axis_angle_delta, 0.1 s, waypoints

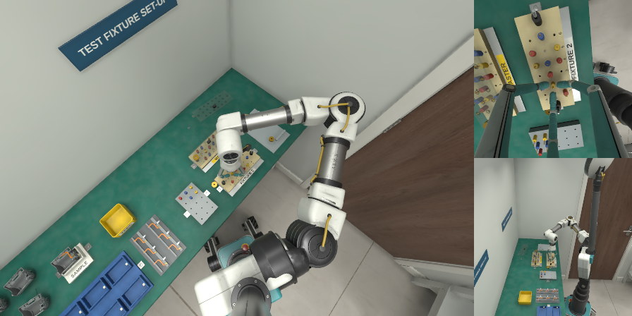R 410 -119 47, 0 0 -100, -95 32 0, 18, tips 0 -15 199, 13 8 199, -13 8 200. Base. Camera 153 -31 937, 33 -15 -93, -42 -91 0

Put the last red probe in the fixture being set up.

position: 0.2 5.2 4.0; rotation: -0.94 0.12 0.32 0.1; gripper: 1.9; thumb: 0.0 -0.1 0.0; index: 0.0 0.0 0.0; middle: 0.0 0.0 0.0
base: 0.0 -0.1 0.0
